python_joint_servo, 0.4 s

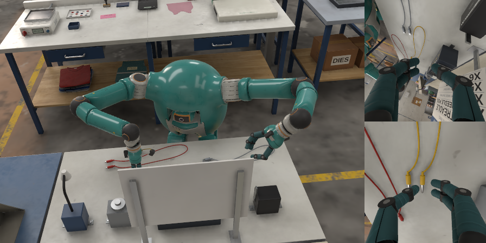R joints 117 66 -76 109 99 -88 56, 488 -139 62, 0 1 -100, 97 26 0, 23, tips 0 -21 145, 12 19 147, -12 19 147. L joints 150 103 -107 87 -34 91 47, 476 338 247, 0 -64 -77, 87 38 -32, 24, tips 0 21 145, 12 -20 146, -12 -20 146. Torso joints 348. Base. Camera 1460 306 1207, -75 -18 -64, -19 98 -5
right.servo_j([2.050, 1.143, -1.326, 1.911, 1.730, -1.538, 0.969])
right.gripper.move(0.023)
right.move_thumb(0.000, -0.021, 0.145)
right.move_index(0.012, 0.019, 0.147)
right.move_middle(-0.012, 0.019, 0.147)
left.servo_j([2.623, 1.796, -1.875, 1.514, -0.601, 1.586, 0.820])
left.gripper.move(0.024)
left.move_thumb(0.000, 0.021, 0.145)
left.move_index(0.012, -0.020, 0.146)
left.move_middle(-0.012, -0.020, 0.146)
torso.move(0.348)
base.move(0.000, 0.000, 0.000)

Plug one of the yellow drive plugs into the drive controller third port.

right.servo_j([2.036, 1.140, -1.331, 1.924, 1.715, -1.524, 0.981])
right.move_index(0.012, 0.020, 0.147)
right.move_middle(-0.012, 0.020, 0.147)
left.servo_j([2.622, 1.796, -1.876, 1.514, -0.600, 1.585, 0.819])
left.move_index(0.012, -0.019, 0.147)
left.move_middle(-0.012, -0.019, 0.147)
